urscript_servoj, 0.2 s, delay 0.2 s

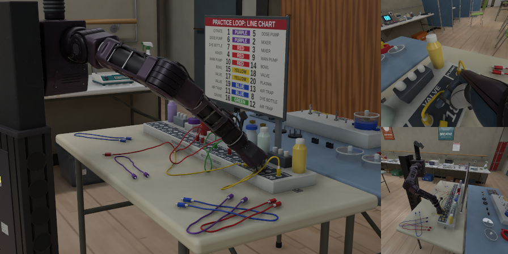R joints 7 79 -42 90 23 -34 155, 445 -510 50, 66 25 -71, 5 -96 -29, 0, tips 10 50 96, 18 20 94, 5 40 53, -9 36 47, -18 35 42. Torso joints 647. Base. Camera -779 -1458 526, 68 70 -22, 72 -70 0
servoj([0.1285, 1.3782, -0.7362, 1.5623, 0.4081, -0.5983, 2.7084])
rq_move(255)
set_thumb([0.010, 0.050, 0.096])
set_index([0.018, 0.020, 0.094])
set_middle([0.005, 0.040, 0.053])
set_ring([-0.009, 0.036, 0.047])
set_little([-0.018, 0.035, 0.042])
set_torso([0.647])
set_base([0.000, 0.000, 0.0000])

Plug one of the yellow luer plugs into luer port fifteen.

servoj([0.1284, 1.3802, -0.7362, 1.5626, 0.4132, -0.5953, 2.7063])
set_thumb([0.013, 0.049, 0.097])
set_index([0.016, 0.029, 0.099])
set_middle([0.005, 0.039, 0.054])
set_ring([-0.009, 0.034, 0.049])
set_little([-0.017, 0.034, 0.045])
set_base([0.000, 0.000, 0.0001])
